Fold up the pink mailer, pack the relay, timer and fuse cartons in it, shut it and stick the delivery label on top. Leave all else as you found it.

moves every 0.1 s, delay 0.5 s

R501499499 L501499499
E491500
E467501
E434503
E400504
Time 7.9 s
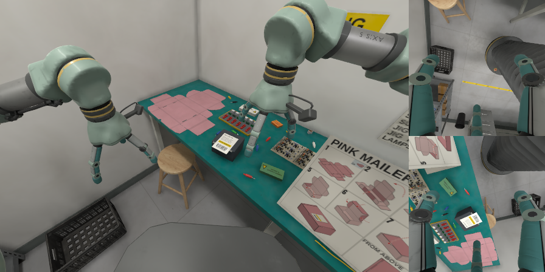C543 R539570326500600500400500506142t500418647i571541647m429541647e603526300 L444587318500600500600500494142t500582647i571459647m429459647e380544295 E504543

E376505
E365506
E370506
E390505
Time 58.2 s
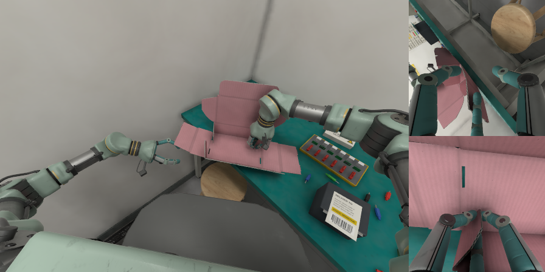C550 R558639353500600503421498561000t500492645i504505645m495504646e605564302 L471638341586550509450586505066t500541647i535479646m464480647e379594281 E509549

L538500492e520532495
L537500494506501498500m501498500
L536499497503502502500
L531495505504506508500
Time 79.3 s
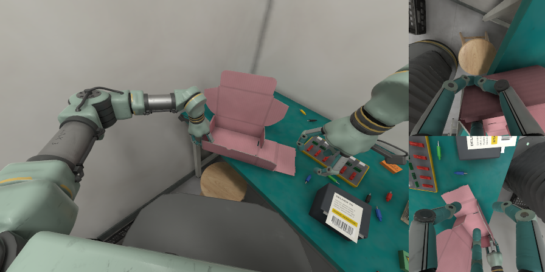C550 R585593305496599510402497482066t500459646i535521647m464521647e641536252 L499638357513599504509495599003t500501644i503492646m483491643e427567327 E509549

L506502503504512504500t500476481i468525465m527514481
R499499500 L504502502504510504500t500474479i467526463m528514480
R499499499500500499500 L503501500505506504500
L502501499506502504500t500475480
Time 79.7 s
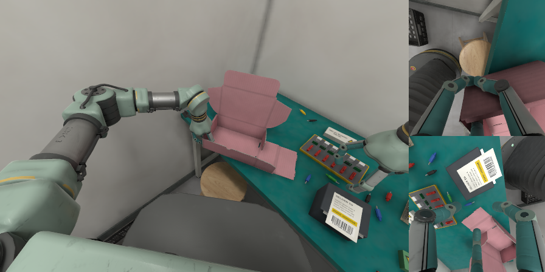C550 R601593293499600501402499519066t500459646i535520647m464521647e645541237 L500637359510599505524492597003t500501644i503492646m482492643e431565329 E509549

L501502498506501505500
L500502498505500504500
hold
hold
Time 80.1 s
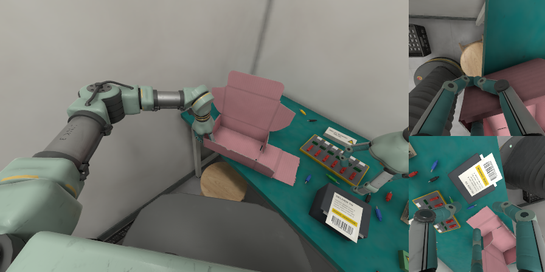C550 R602593292500600500402500520066t500459646i535520647m464521647e645541237 L502637361507599509536490593003t500500644i502491646m482492642e434563330 E509549

hold
hold
hold
R498498500
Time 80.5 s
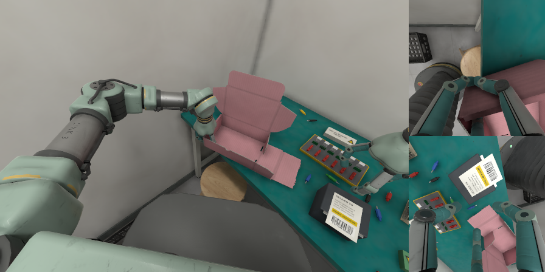C550 R602593292500600500402500520066t500459646i535520647m464521647e645541237 L502637361503599514537486592003t500500644i502492646m482493642e436562330 E509549

R498498501
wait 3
R481504515499488502500e495491524 L499501498499500500500
R462509531499477504500 L499500498498500498500
R447513543498468505500 L499499498497500497500
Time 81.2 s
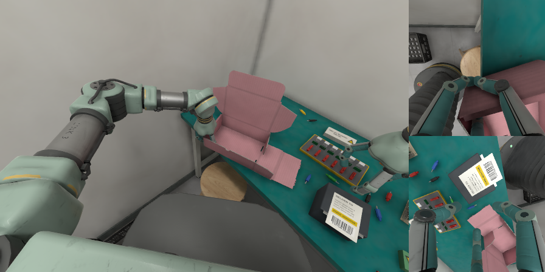C550 R602593293500600500402500520066t500459646i535520647m464521647e645540238 L502637361503599514537486592003t500500644i502492646m482493642e436562330 E509549

R443515546498466505500 L498498499497500497500
R442515546498465505500 L498498499497500498500
R443515546498465506500
R443514546498465506500 Lt500479485i472523472m522510487
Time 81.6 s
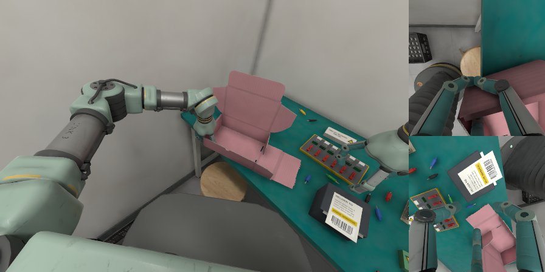C550 R597595297498600499400498509066t500459646i535520647m464521647e643538245 L502637361503599513536487592003t500500644i502492646m482493642e435562330 E509549

R443514546498465506500 Lt500482488i476521477m518508491
R443515546498465506500
R444516545499466506500 Lt500480486i474522475m520509489
R450519540499470505500 Lt500478483i471523470m524511485
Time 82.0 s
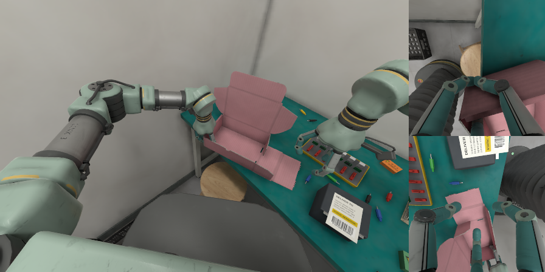C550 R578600313494600494405492469066t500459646i535520647m464521647e633536268 L502637360506599509536489593003t500500644i502492646m482492642e435563329 E509549

R457523533499475504500 Lt500475481i468525466m527513482
R470530523500483503500 Lt500474479i467526463m528514480
R480536515500490502500 Lt500476481i469525467m526512483
R489540508 Lt500481487i475521476m519508490
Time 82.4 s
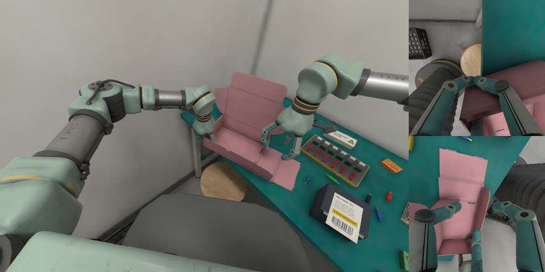C550 R559606329490599487427484434066t500459646i535520647m464521647e617538290 L502637360506599509536490593003t500501644i502492646m482492643e435563329 E509549

R493542505 Lt500482488i476521477m518508490
R495542503 Lt500480486i474522474m520509488
R494539500 Lt500478483i471523470m524511485
R492528494e492517504 Lt500475480i469525465m527513482
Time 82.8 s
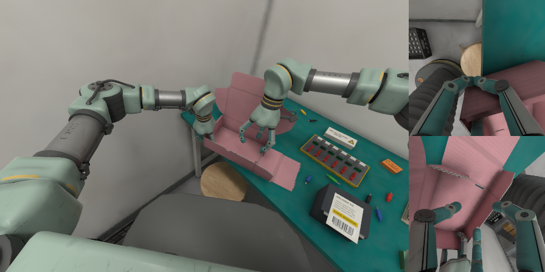C550 R547615338490598483445481418066t500459646i535520647m464521647e604544300 L502637360506599509536490593003t500501644i502492646m482492642e435563329 E509549

R490515488501501500500 Lt500474479i467526463m528514480
R488504483501504500500 Lt500479484i472523471m523510486
R487501480501508500500 Lt500482488i476521477m518508490
R487499480500511500500
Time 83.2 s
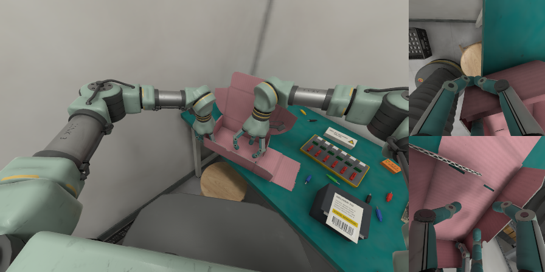C550 R544630340490598483446480418066t500459646i535520647m464521647e600553303 L502637360506599509536490593003t500501644i502492646m482492643e435563329 E509549

R486499481500513500500
R486498481500514500500 Lt500479484i472522472m522510487
R485499481500514500500m500501500 Lt500476482i469524468m525513484
R484499482500514501500 Lt500474479i467525463m528515480
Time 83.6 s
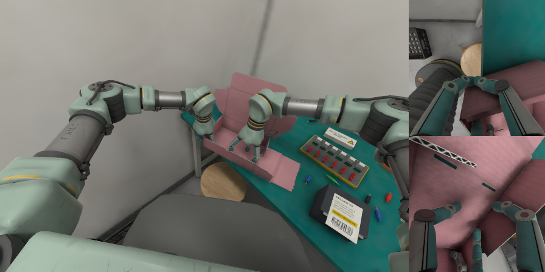C550 R541635335489598485443481420066t500459646i535520647m464521647e600556303 L502638360506599509536490593003t500501644i502492646m482492643e435563329 E509549

R485497484500513501500
R495489492500509500500m500502500
R507479501
R513463502
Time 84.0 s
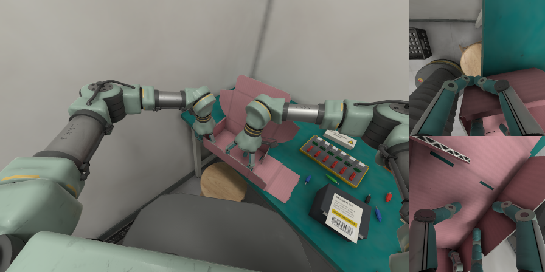C550 R536635329487598487431482430066t500459646i535520647m464520647e601558302 L502638360506599509536489593003t500501644i503492646m483491643e435563329 E509549

R512450497m499500500
R510441491m500499500
R508442489
R505458491 Lm527515481
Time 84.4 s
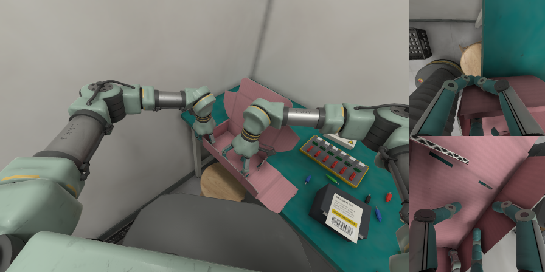C550 R534632326485598488423481439066t500459646i535520647m465521647e603558301 L502638360506599509537489592003t500501644i503493646m483490642e435563329 E509549

hold
hold
hold
hold
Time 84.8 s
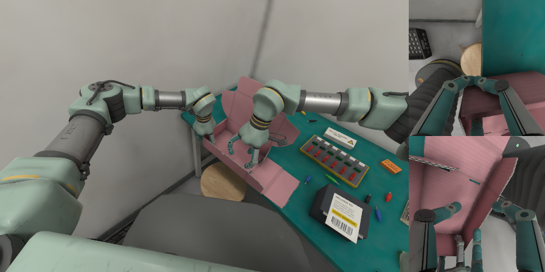C550 R537615325485598489423481439066t500459646i535520647m464521646e607547298 L502638360506599509536489593003t500501644i503493646m483491642e435563329 E509549

L499499499500505500500
L499499499500509500500
L498499499500513500500
L498499498500513500500
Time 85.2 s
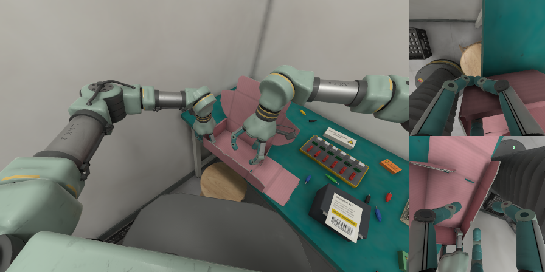C550 R538609324485598488423481439066t500459646i535520647m464521647e608544298 L502638360506599509536489593003t500501644i503492646m483491642e435563329 E509549

L498499498500513499500
L499499498500513499500
Lt500477482i469525467m526512483
L500498498500505500500t500479485i472523472m522510487
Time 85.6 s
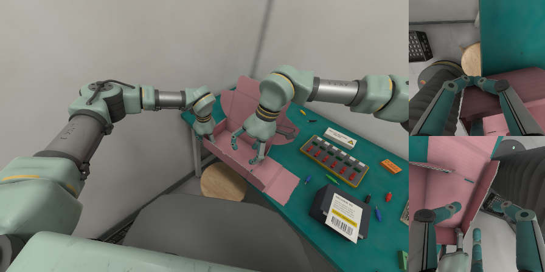C550 R538610324485598488423481439066t500459646i535520647m464521647e608544298 L502638360507599508544490589003t500501644i503492646m482492642e435563329 E509549

Lt500478484i471524470m523511486
Lt500476481i469525465m527512482
Lt500474479i468526463m528513480
Lt500476482i469525467m526512483
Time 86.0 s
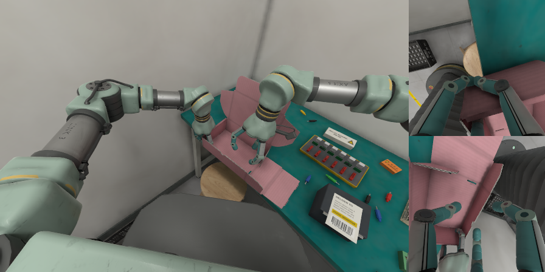C550 R538610324485598488423481439066t500459646i535520647m464521647e608544297 L502638360508599507556489582003t500500644i502492646m482493642e434562329 E509549

Lt500482487i475522475m519508489
Lt500482488i476521477m518508490
L500497498t500481487i475522475m519508489
L500497497t500479484i472523471m523510486
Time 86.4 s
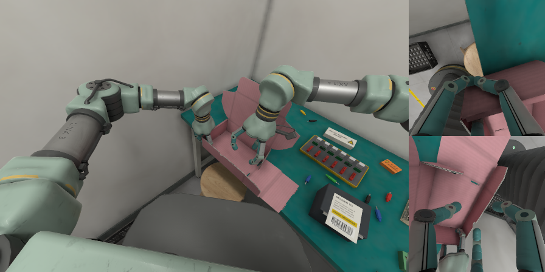C550 R538610324485598488423481439066t500459646i535520647m464521647e608544297 L502638359508599507558490581003t500501644i502492646m482492643e434562329 E509549

Lt500476481i469525466m527512482
Lt500475480i468526464m528513481
L499498499t500480486i473523473m522510488
Lt500482488i476521477m518508490
hold
L499498499m519508490
L498498499 B500500499
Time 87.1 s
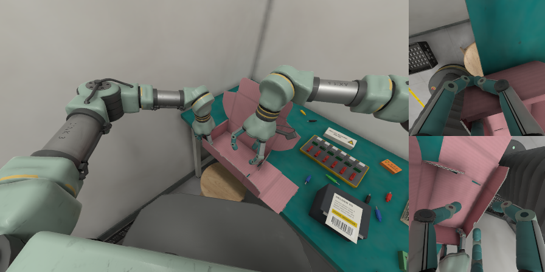C550 R538610324485598488423481439066t500459646i535520647m464521647e608544297 L502637359508599507558490581003t500500644i502492646m482492642e434562329 E509549

L497498500 B500500498
L496498500 B499500496
L494499500501499500500 B499500495
L492498500501498500500 B498500493
L490498501 B498500492
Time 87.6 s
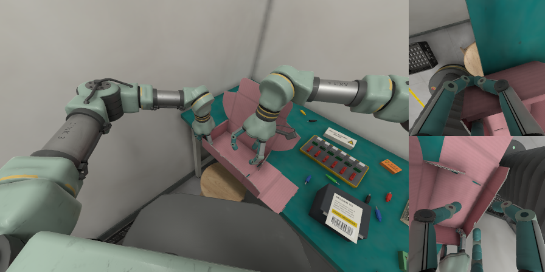C550 R538610324485598488423481439066t500459646i535520647m464521647e608544297 L502637359508599507558490581004t500501644i502492646m482492643e434562329 E509549

L489498501500498499500 B498500490
L488499501500497499500 B498500489
L487499501 B498500488
L485499502500497500500 B497500487
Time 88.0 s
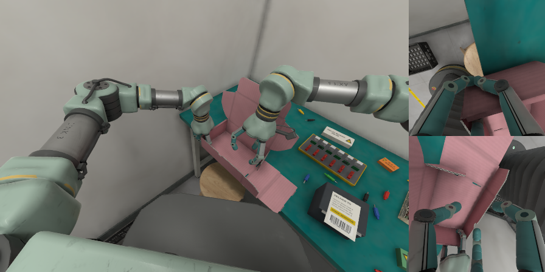C550 R538610324485598488423481439066t500459646i535520647m464521647e608544297 L500637359508599508557489582004t500501644i502492646m482492643e432561329 E509549

L483498502500496500500 B497500485
L481498501500496500500 B497500484
L480498501500496500500 B496500483
L479499502500496500500 B496500481
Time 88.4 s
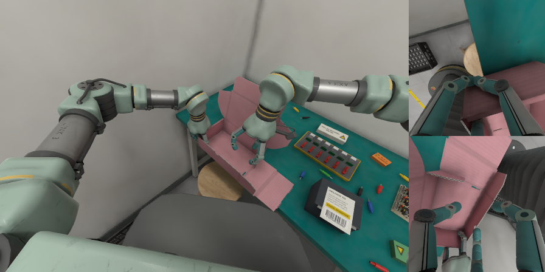C550 R538610324485598488423481439066t500459646i535520647m464521647e608544297 L496637360508599508554489583004t500501644i502492646m482492643e429562328 E509549

L478499501500495500500 B496500480
L477498501500495500500 B496500480
L476499501500495500500 B496500479
L475498501500495500500 B496500478
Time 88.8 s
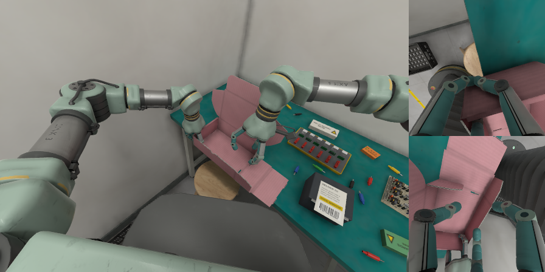C550 R538610324485598488423481439066t500459646i535520647m464521647e608544297 L490637361508599508551489586004t500501644i502492646m482492643e424561327 E509549

L474498501500494500500 B495500477
L473499500500494500500 B495500477
L472498499500494500500 B495501476
L472499499500494500500 B495501476
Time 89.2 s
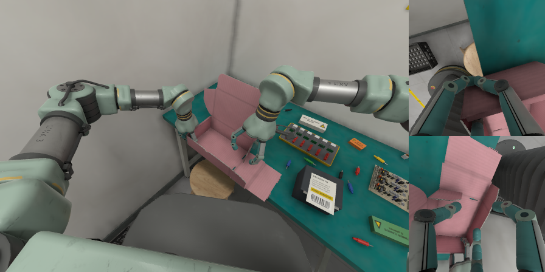C550 R538610324485598488423481439066t500459646i535520647m464521647e608544297 L482637362507599509545489588004t500501644i502492646m482492643e418561325 E509549

L471499499500494500500 B495500475
L471499498500494500500 B495500475
L471498498500494500500 B495500475
L471498497500494500500 B494500474
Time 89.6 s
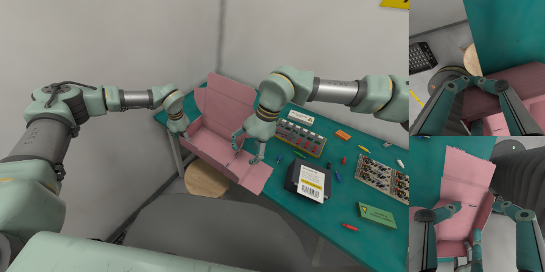C550 R538610324485598488423481439066t500459646i535520647m464521647e608544298 L473637363506599509539489591004t500501644i502492646m482492643e411561322 E509549

L471498496500494500500 B494500474
L471498495501494500500 B495500474
L471498495501493500500 B495500475
L471499495500493500500 B495500475
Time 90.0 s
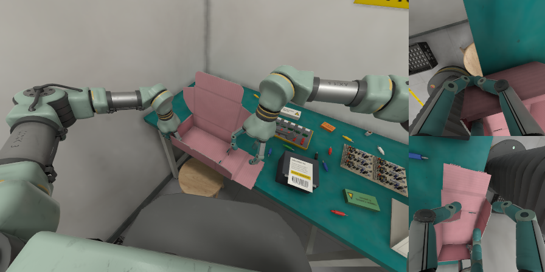C550 R538610324485598488423481439066t500459646i535520647m464521647e608544297 L463637362506599509533489594004t500501644i502492646m482492643e403560318 E509549

L472499495500494500500 B495500475
L472498494500494500500 B495500475
L472498494500494500500 B495501476
L473498493500494500500 B495501476
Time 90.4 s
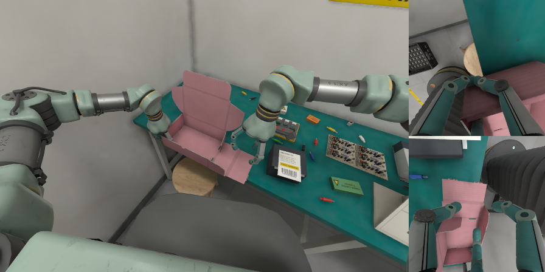C550 R538609324485598488423481439066t500459646i535520647m464521647e608544298 L453637361505599510525489596004t500501644i502492646m482492643e396560314 E509549

L474499492500495500500 B495500477
L475499492500495500500 B495500477
L476498492500495500500 B496500478
L477498493500495500500 B496500479
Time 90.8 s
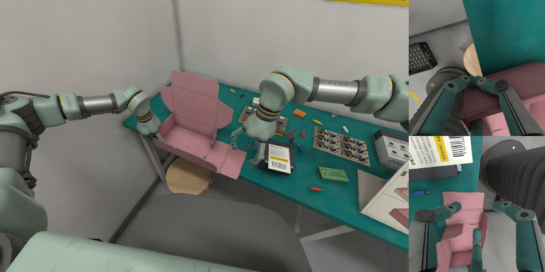C550 R538610324485598488423481439066t500459646i535520647m464521647e608544298 L443637360504599510518489598004t500501644i502492646m482492643e389560309 E509549

L478498493500495500500 B496500481
R501499499 L480498492500495500500 B496500481
L481498492501495500500 B496500482
L482498492501496500500 B496500483
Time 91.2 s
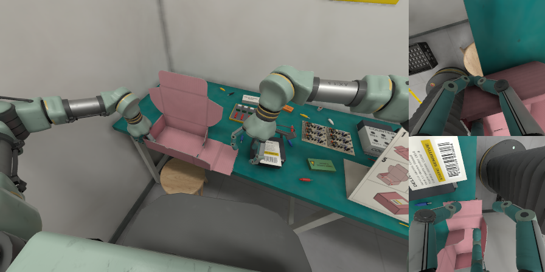C550 R538609324485598488423481439066t500459646i535520647m464521647e608544298 L435637358504599510512489599004t500501644i502492646m482492643e384559304 E509549

L483498492500496500500 B497500484
L484498493500496500500 B497500485
L486499494 B497500487
L488499494500497500500 B498500489
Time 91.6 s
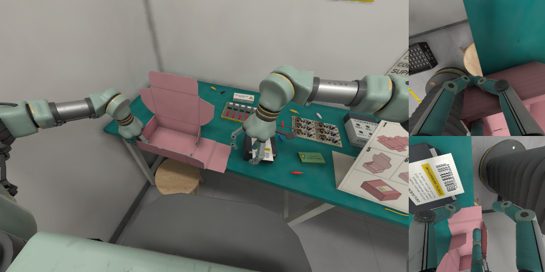C550 R538610324485598488423481439066t500459646i535520647m464521647e609544298 L427637355503599511506489599004t500501644i502492646m482492643e379559299 E509549

L489498494 B498500490
L491498495500498500500 B498500491
L492498495500498500500 B498500492
L494498495 B499500493
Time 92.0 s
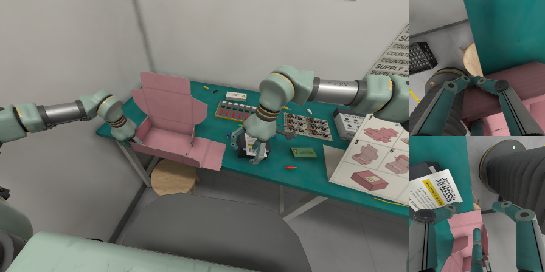C550 R538610324485598488423481439066t500459646i535520647m464521647e609544298 L421637353502599511502489599004t500501644i502492646m482492643e376559295 E509549

L495498496 B499500495
L497498497501499500500 B500500497
hold
hold
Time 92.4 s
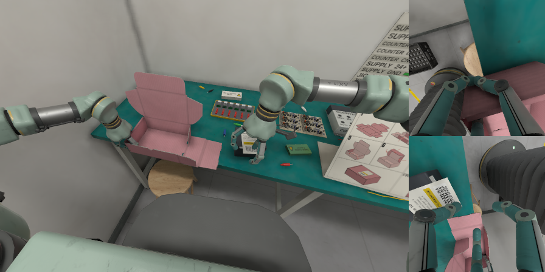C550 R538610324486598488423481439066t500459646i535520647m464521647e609544298 L418637352502599511499489599004t500501644i502492646m482492643e374559292 E509549

hold
hold
Lt500486490i479519480m517507492
Lt500505498i497509492m505500498
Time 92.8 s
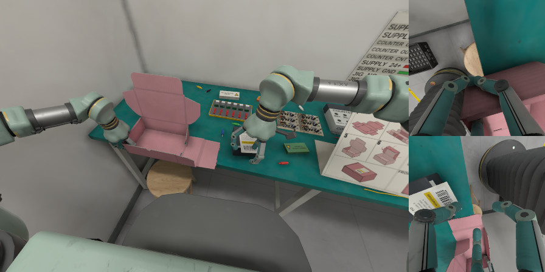C550 R538610324486598488423481439066t500459646i535520647m464521647e609544298 L416637351502599511498489599004t500501644i502492646m482492643e373558291 E509549

Lt500530503i522494500m490491503
Lt500534503i532485501m483487504
Lt500531502i530485503m481487503
hold
Lm495497500
Li502499500m500499500
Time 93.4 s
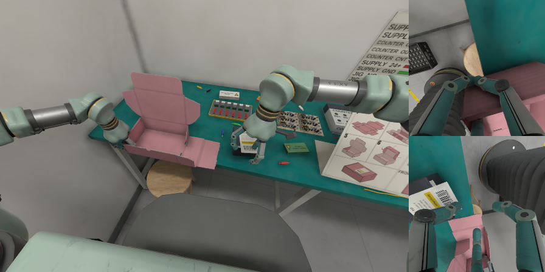C550 R538610324486598488423481439066t500459646i535520647m464521647e609544298 L416637351502599511498489599006t500505644i504493645m481492643e373558291 E509549

Lm502501500
hold
hold
hold
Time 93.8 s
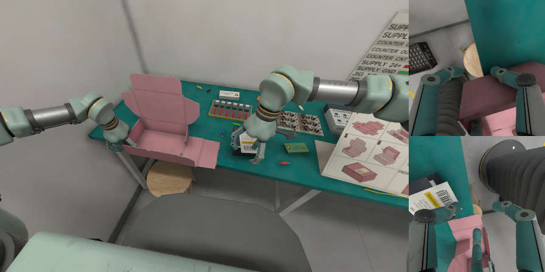C550 R538610324486598488423481439066t500459646i535520647m464521647e609544298 L416637351502599511498489599066t500540647i535480647m463479647e373558291 E509549

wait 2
L501491498
L500476496
R494500494503499505500 L500461495
R481502484510498516500 L500452493
R467505476516496527500 L507453496499502500500
R459507475520496532500 L522462503497507501500
R454510484518496531500 L540474512494512502500
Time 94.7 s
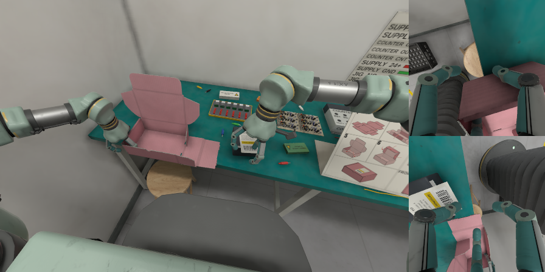C550 R538610324486598488423481439066t500459646i535520647m464521647e609544298 L416636351502599511498489599067t500541647i536479647m464479647e373558290 E509549

R450516501514497525500 L556486521492516503500
R445523518511497519500 L558501523492517503500
R443528531509498514500 L549519520494514502500
R442530532507499511500e457539521 L532539512496510501500
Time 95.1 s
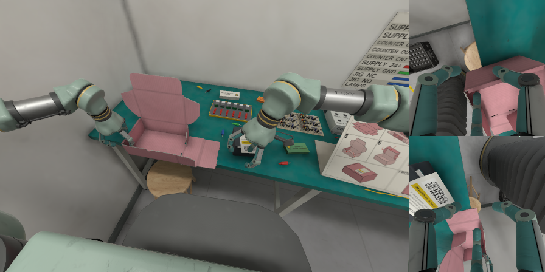C550 R531611320467594499429475434066t500459646i535520647m465521647e616554292 L417622350502599511499489599067t500541647i536479647m464479647e372552290 E509549

R445529527505500508500e455533520 L516554504
R447528520 L505557500
R450527515502500502500 L501548498
R459523516 L501532499
